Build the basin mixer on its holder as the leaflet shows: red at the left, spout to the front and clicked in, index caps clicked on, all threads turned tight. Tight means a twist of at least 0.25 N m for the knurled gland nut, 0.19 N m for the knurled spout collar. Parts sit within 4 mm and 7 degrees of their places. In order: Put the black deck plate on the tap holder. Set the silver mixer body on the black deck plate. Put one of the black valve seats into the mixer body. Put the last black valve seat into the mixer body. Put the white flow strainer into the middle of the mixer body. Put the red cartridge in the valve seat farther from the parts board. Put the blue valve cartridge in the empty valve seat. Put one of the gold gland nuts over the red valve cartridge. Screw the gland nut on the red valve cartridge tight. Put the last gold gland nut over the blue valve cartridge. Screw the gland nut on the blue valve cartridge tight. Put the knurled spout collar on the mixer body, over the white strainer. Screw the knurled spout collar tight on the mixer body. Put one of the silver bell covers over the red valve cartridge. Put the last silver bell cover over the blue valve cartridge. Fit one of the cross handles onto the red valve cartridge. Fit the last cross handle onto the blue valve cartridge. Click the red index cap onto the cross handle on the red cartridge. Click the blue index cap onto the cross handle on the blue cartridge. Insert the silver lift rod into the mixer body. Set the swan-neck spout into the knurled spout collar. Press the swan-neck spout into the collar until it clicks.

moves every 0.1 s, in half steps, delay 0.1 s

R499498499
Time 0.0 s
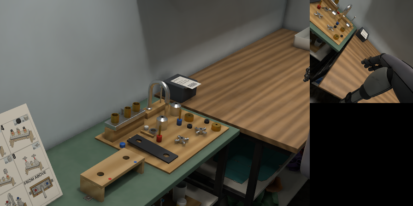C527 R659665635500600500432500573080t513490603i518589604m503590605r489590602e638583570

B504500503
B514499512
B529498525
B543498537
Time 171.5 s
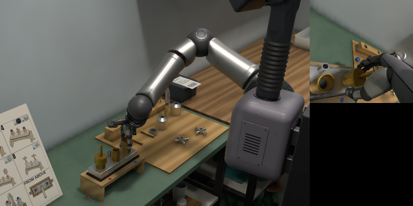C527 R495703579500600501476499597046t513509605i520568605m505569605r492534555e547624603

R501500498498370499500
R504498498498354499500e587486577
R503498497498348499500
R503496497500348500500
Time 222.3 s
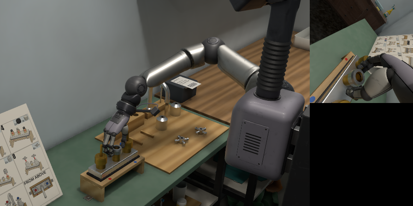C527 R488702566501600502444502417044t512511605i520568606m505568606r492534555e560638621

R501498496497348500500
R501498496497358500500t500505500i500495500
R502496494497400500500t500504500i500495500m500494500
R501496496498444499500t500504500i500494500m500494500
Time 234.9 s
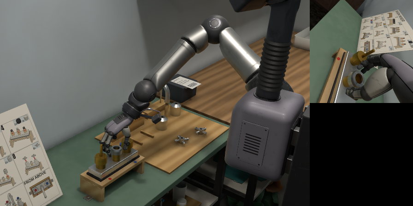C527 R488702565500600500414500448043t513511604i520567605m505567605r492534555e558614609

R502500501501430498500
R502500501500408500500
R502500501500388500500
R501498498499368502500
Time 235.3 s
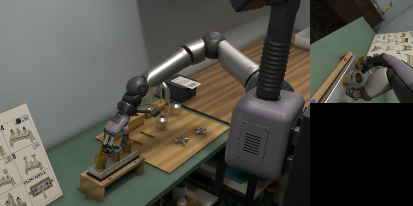C527 R488702565501600501440502420043t513511604i520567605m505567605r492534555e560631619

R500498497497356500500t500505500i500495500m500495500e432580453
R501498496497348500500
R502498494496366499500t500505500
R504496495497408500500t500505500i500496500m500495500
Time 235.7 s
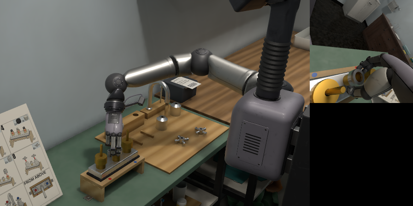C527 R487702566500600501511501401036t513515605i520563605m505563605r492534555e552645615

Rt500504500i500496500
Rt500504500i500496500m500496500
Rt500499500i500496500m501500500
R501500498t500504499i500499500m500498499
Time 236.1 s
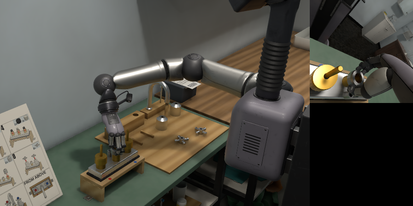C527 R488702565500600499540499408030t513517605i520560605m505560605r492534555e545647608

Rt501512497i499497499m500495498r500500498
Rt501519495i499494498m500492497
Rt501519495i499492498m500491497r500500497e493472492
Ri499491498e491450485
Rr500500498e490430477
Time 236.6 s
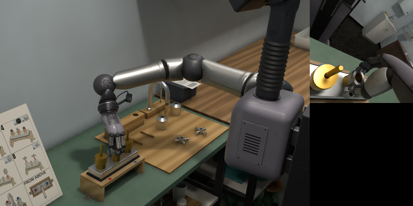C527 R488702565500600500540500408028t513519604i520560605m505559605r492534553e545646607

Rr500500498e488430470
Rt502516496i499494499m500493498r500500498e488432464
Rt502513498i500495500m500495499r500500498e487436459
Rr500500498e486440453
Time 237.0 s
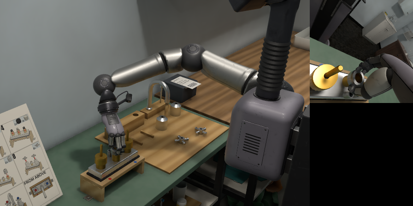C527 R488702565500600500540500408028t512518604i520559605m505559605r492534551e543636603

Ri500495499r500500498e486446447
Rt501514497m499494499r500501498e486452445
Rt501516496i499494498m499493498e485456439
Rt502518495i499493498m500492497e485462436
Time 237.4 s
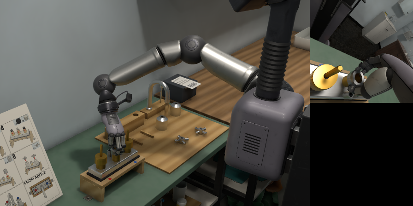C527 R488702565500600500540500408028t513518605i520559605m505559605r492534548e541627596

Rt502519495i499492498m500492497r499501499e482468429
R501498498500520500500e494464444
R501498498502564501500
R501498498502608501500
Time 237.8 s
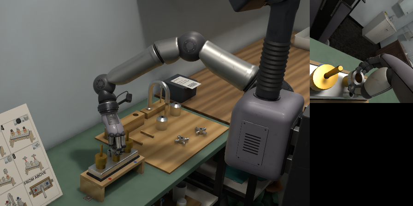C527 R488702565500600500539500408028t513518604i520559605m505559605r491536547e539621586

R501498498502638501500e554420515
R501498498500650500500
R501498498500652500500
R500498497500652500500
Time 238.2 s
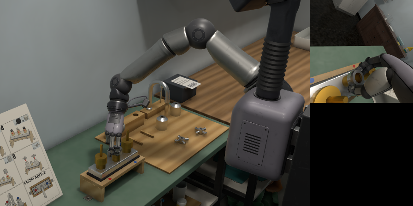C527 R488702565500600500477500403028t513518604i520559605m505559605r491536547e546610587

R500498497500650500500
R501498498500650500500e542496569
R503498500500648500500
R503498500501648498500
